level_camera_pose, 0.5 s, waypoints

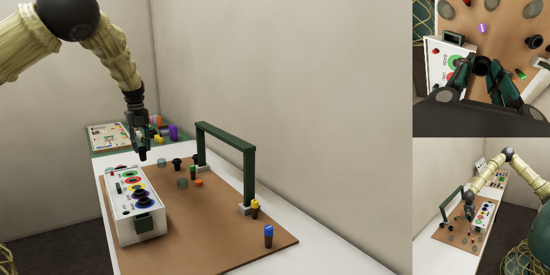R -274 349 1039, 2 100 0, 90 -2 43, 34. Base. Camera 538, -1 30 95, 100 5 0
R431587510502600500590498543034 B500500500

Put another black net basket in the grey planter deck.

R422588493502600500590498543033
